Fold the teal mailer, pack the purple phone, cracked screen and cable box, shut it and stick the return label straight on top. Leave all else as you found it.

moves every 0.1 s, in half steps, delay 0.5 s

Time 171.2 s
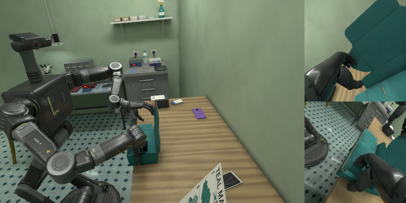C526 R469672422501599487494513599069t515504624i521588626m504588625r488589622l473590609e410621362 L482642480553585503415553495059t515491625i521416625m504416625r487415622l474417611e429586550

Lm500498500
Ri499504500
Ri499505500m500503501
Rt499500500
hold
Le497516506
Le492542514
Ri499506500 Le486562520
Rm501503501 Le482570522
Rt500499500 L501500501e482570513
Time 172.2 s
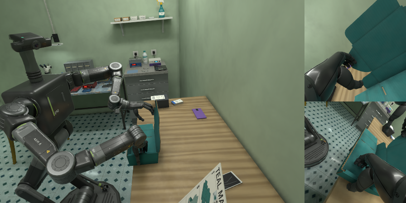C526 R469672422501599487494513599070t515505624i521588626m504590625r488589622l473590609e410621362 L482642480553585503415553495060t515491625i521416625m504416625r487415622l474417611e429586550

Ri499506499m501502501 Le480570512
Lm499500501e479570507
Rt501500500 Le476570505
Ri499507499 Le476566499
hold
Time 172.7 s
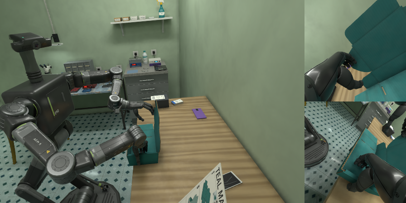C526 R469672422501599487494513599070t514505624i521588626m504590625r488589622l473590609e410621362 L482642480552585503415553495060t515491625i521416625m504415625r487415622l474417611e426596554

hold
Rt500501500m500502501 Lm500500499
hold
Lm501499499
Lm501499500
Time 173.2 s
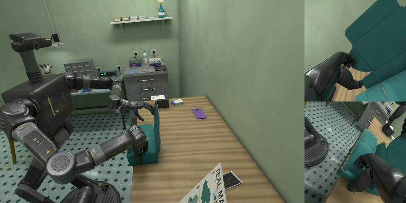C526 R469672422502599487494513599071t515504624i521589625m504590625r488589622l473590609e410621362 L482642480552585503415553495060t515491625i521416625m503415626r487415622l474417611e421614555

L480498497t500506500i500494500m501492500r500495500l499491497
Rm500501501 L442496491t500511500i500488500m500485500r500489500
Ri500505500 L419496491501506501500t500516499i500484500m500479499r500486500l499487496
L422500500504514507500t500516498i500487500m500484500r500486500l499485494
L437506511506522514500m500492500
Rt499500500 L448510516507528518500i500495499r500493499
L454510519507532518500l499495497
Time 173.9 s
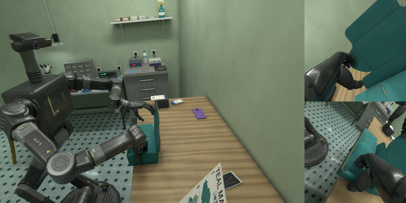C526 R469672422502599487494513599071t515504624i521590625m504590625r488589622l473590609e410621362 L481642480553585503415553495062t515492625i521415625m504414625r487414622l474416610e420616555

L456510519507532518500
Ri500505500 L458512520507532518500e463462556
L458512520509532520500
L458512520509532520500
Rm500501501 L456512519507532518500
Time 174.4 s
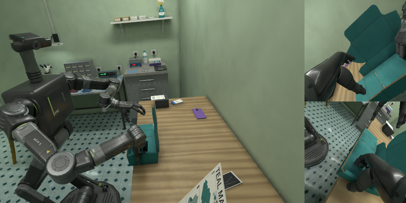C526 R469672422502599487494513599070t515504624i521590625m504590625r488589622l473590609e410621362 L463643480546589500412546508096t515511623i521396625m504393625r487395622l472399604e415616562

L456512519506532520500
L456512519506532520500
L458510520507532518500
Ri501505499 L458512518509532520500
Rt501500500 L458512518509532520500
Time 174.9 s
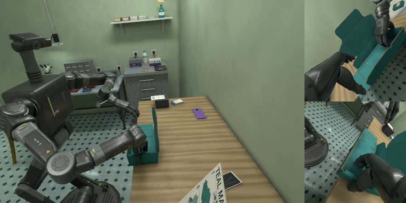C526 R469672422502599487494513599070t515504624i521589626m504590625r488589622l473590609e410621362 L451646485531595496412530536096t515512623i521395624m504393625r487393621l472398603e406607575

L459514516509532520500
L465522516506528517500
Rt500501500 L471534513504522513500
L480552509504516510500
L490572504
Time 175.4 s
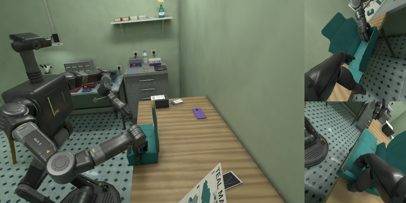C526 R469672422502599487494513599070t515504624i521589626m504589625r488589622l473590609e410621362 L439650490514599496422514562096t515512623i521395624m504393625r487393621l472398603e396600584

L511566500500504503500e511518491
L537536499500506500500
Rm499501502 L557508502500514500500
L564498509500520500500
Ri501505501 L565498510500524500500
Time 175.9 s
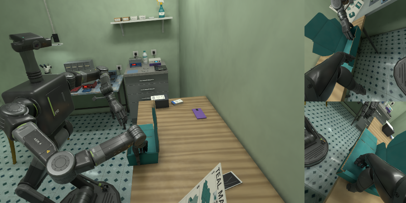C526 R469672422502599487494513599070t515504624i521589625m504589625r488589622l473590609e410621362 L430657494501600500437501578096t515512623i521395624m504393625r487393621l472397603e391598587

L567496503499526499500
Rt499501501 L568496490499528499500
Ri500503500m499502501 L566496478500528500500
L559496468500526500500
Rt500508500i500501500m500499500r500497500l500499500 L556496462501522499500
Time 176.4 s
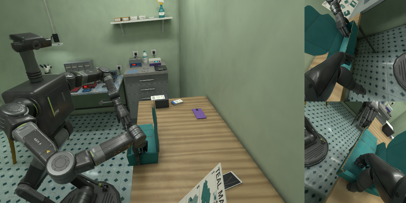C526 R469672422502599487494513599071t515504624i521590625m504589625r488589622l473590609e410621362 L439666495500600500445500584096t515512623i521395624m504393625r488393621l472397603e395599585

Rt501514499i500497500m500497499 L550496457501518499500
Rt501508500i500499500 L537500450500516500500m499499500e547502454
L517500445500518500500
Rt500504500 L493502441500520500500
Rt500509499i500493500m500496500r500496500l499499499 L484502451500516500500
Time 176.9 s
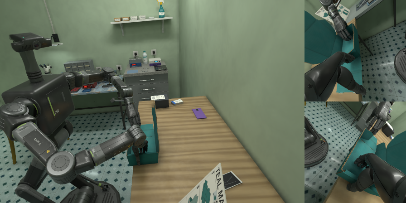C526 R469672422502599488494513599072t514503625i521591626m504589626r488589622l473590609e410621362 L454665492500600500466500594096t515512623i521395624m505394625r487393621l472397603e406599577

Rt500511499m500495500l499499499 L488502475
Rt500509500r500496500l499500499 Li500497499
Rt500505500i500494500m500499500l499502498
Rt500503500i500495500m500501500
Rt500502500i500496501
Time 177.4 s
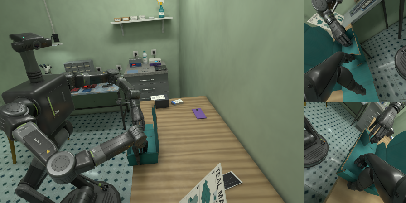C526 R469672422501599488494512599064t515510625i521591626m504586625r488587622l474585610e410621362 L461665479500600500482500598096t515512623i521396625m504394625r487393621l472397603e417601566

Rt500501500i500497501m500502500 L500494500
Rt500501500 L500462500
Rt499500500 L500430506
Ri500498500 L502430530500494500500i501500500
L504454559500486500500
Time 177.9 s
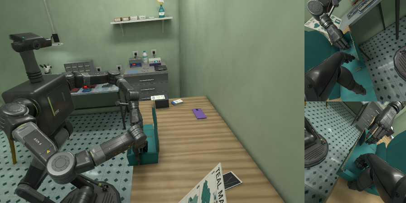C526 R469672422501599487494513599061t515511624i521592625m504582625r488582622l473583610e410621362 L460666476500600500485500599096t515512623i521394624m504394625r487393621l472397603e418601564

L509476589500478500500i500501500e450480555
L512488603500476500500e440482559
Rt500501500 L520500603500474500500e441490552
L530508593500474500500e458496535
Rt500501500i500499501 L551524574501472501500
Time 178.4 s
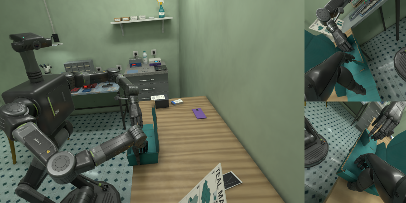C526 R469672422501599488494512599063t515509624i521591625m504584625r488582622l473584609e410621362 L460656478500600500484500599096t515512623i521393624m504394625r487393621l472396603e417597567

L569536555501472501500
L581542528500476500500
L584542506501480499500
L580538480501486499500
L573530462501492499500
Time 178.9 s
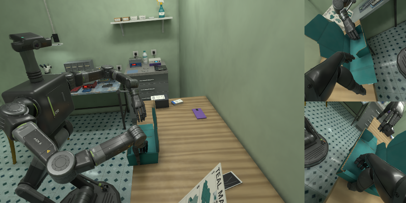C526 R469672423501599487494513599064t515508624i521591624m504584625r488582622l473584609e410621362 L464653502500600500464501593096t515512623i521394624m504394625r487393621l472396603e404594580

L537518453
L495508453500498500500e517494483
L458502465e494484509
L442498477500496497500e479486524
L436498477
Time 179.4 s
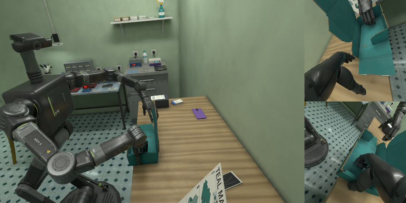C526 R469672423501599488494513599064t515508624i521591625m504584625r488582622l473584609e410621362 L483663509500600500446500584096t515512623i521394624m504394625r487393621l472396603e411599573

L437498470500496500500
L444496460
L454496453500496500500
L464496443500492500500i501501500
L475496437500486500500
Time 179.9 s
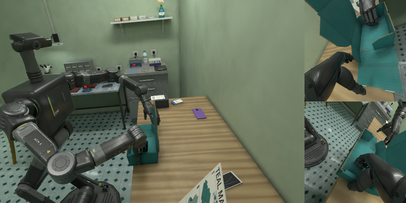C526 R469672423501599488494512599064t515508624i521591625m504584625r488582622l473584609e410621362 L482666500500600500444500583096t515512623i520394624m504394625r487393621l472396603e414598570

L486498434500482500500
L499498432500480500500i501502501
L509500433499478501500
L516500438499478501500i500500501m501500500e539510446
L513500460500486500500i500498500m501499500
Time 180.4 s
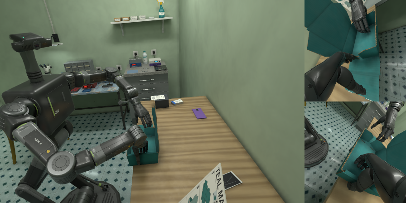C526 R469672423501599488494512599064t515508624i521591625m504584625r488582622l473584609e410621362 L469665490501600500440500580096t515512623i520395624m504394625r487393621l472396603e413598572

Li500498499
L501500499
L499500501500500500500m501499499
hold
hold
